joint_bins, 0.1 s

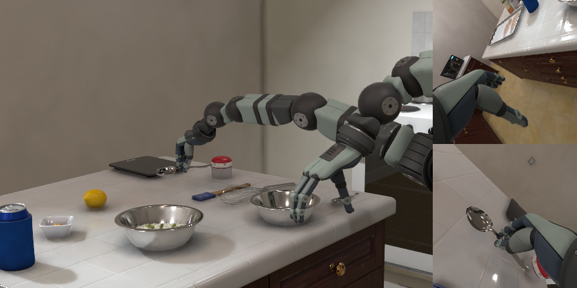R joints 123 45 -47 35 -14 -32 33, 469 -789 69, 14 -9 -99, 34 -93 13, 0, tips 13 31 105, 18 43 104, 4 33 92, -10 46 102. L joints 155 17 62 110 63 -19 1, 460 63 179, 0 0 -100, -100 0 0, 81, tips 13 10 103, 18 -89 104, 3 -89 105, -11 -90 102. Torso joints 662. Camera 979 1110 531, -30 -93 -20, -95 31 -2

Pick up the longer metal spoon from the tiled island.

133 123 124 137 128 130 128 0 128 128 128 128 128 128 128 128 128 128 128 128 128 128 128 128 128 128 128 255 128 128 128 128 128 128 128 128 128 128 128 128 128
